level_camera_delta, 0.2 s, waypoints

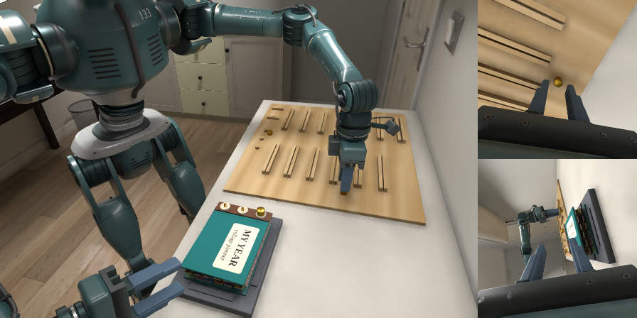R -123 417 304, 77 14 63, -7 99 -14, 40. L 216 477 592, 0 100 -1, -16 -1 -99, 29. Base. Camera 521, -3 56 83, 100 6 0

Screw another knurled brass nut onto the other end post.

L501516498 B500500500
